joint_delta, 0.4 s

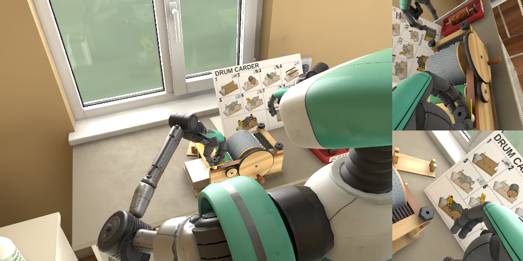R joints 74 53 -68 87 75 -59 6, 596 -235 1013, -1 0 -100, 90 44 -1, 36, tips 15 22 125, 24 72 125, 6 73 125, -10 40 66, -21 39 60. L joints 48 37 -42 104 70 -77 -20, 476 76 990, 0 1 -100, -40 92 1, 17, tips 21 -30 124, 24 -64 125, 5 -61 124, -10 -43 56, -22 -41 51. Torso joints 319. Base. Camera -215 331 1655, 77 -22 -59, -31 -95 -5

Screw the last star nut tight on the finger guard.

R500500500501500500501501t500500500i500500500m501500500r500500500l500500500 L499502501503501498499506t500503500i500496500m500497500r500500500l501500500 B500500500
